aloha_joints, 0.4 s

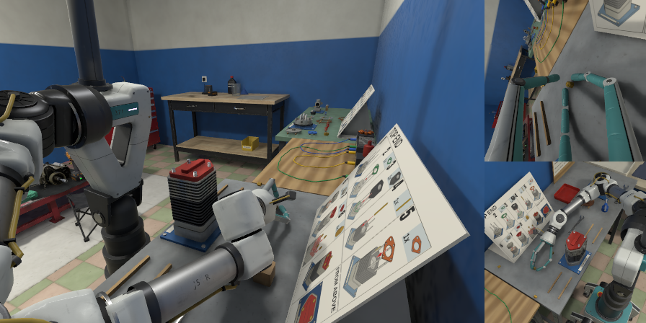R joints 73 43 -92 109 -62 25 -58, 451 159 19, 0 91 -42, 0 -42 -91, 29, tips 0 -20 199, 18 10 199, -18 10 199. Torso joints 260. Camera 611 -451 392, -37 86 -36, 92 39 -2
[1.271, 0.743, -1.602, 1.909, -1.086, 0.428, -1.004, 0.16, 0.000, -0.020, 0.199, 0.018, 0.010, 0.199, -0.018, 0.010, 0.199, 0.260]

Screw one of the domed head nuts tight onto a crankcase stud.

[1.713, 0.583, -1.838, 1.906, -1.312, 0.571, -0.450, 0.16, 0.000, -0.020, 0.199, 0.018, 0.011, 0.200, -0.018, 0.011, 0.199, 0.260]
